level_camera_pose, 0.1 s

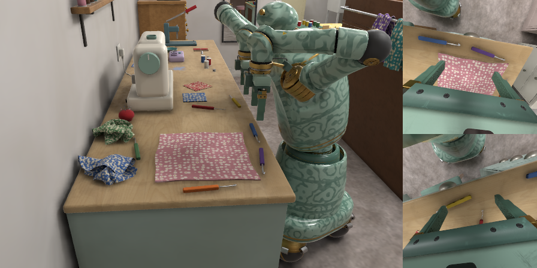R 183 456 1334, 0 100 0, 0 0 -100, 110. L 177 403 963, 0 100 0, 0 0 -100, 110. Base. Camera 686, 0 46 89, 100 0 0
R546614583500600500500500400110 L544601491500600500500500400110 B500500500

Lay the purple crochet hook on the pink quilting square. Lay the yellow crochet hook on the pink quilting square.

R546614583500600500500500400070 L544601491500600500500500400070
